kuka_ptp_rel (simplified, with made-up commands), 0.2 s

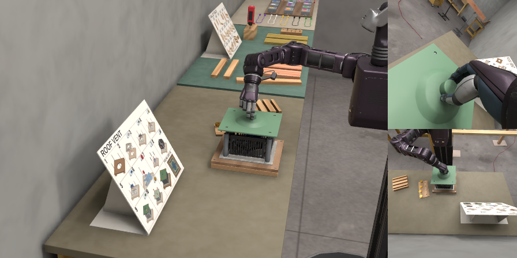R joints 91 24 -85 91 106 -62 -28, 478 61 184, 1 -1 -100, -3 100 -1, 29, tips 15 17 106, 18 59 106, 4 57 106, -8 34 55, -17 33 50. Torso joints 675. Base. Camera 264 1825 951, 22 -88 -43, -97 -25 2

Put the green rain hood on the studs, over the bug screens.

PTP_REL {A1 -0.58, A2 0.05, A3 -0.22, A4 0.05, A5 -0.45, A6 0.41, A7 -0.18}
GRIP(13.7)
